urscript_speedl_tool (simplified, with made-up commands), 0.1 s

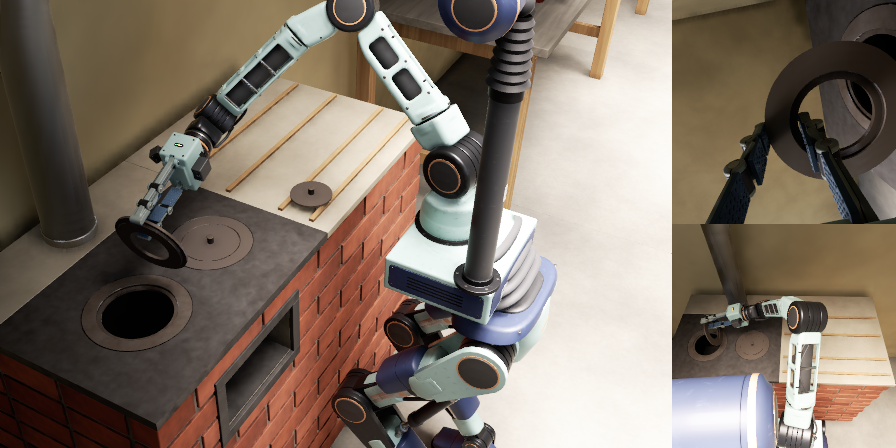R -338 947 1204, -38 28 -88, 11 96 26, 35. Base. Camera 1923, 1 62 79, 100 -1 0

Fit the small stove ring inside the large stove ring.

speedl(in_tool([0.010, 0.088, 0.024, 0.00, 0.00, 0.00]), a=5)
rq_move(254)
set_base([0.000, 0.000, 0.00])
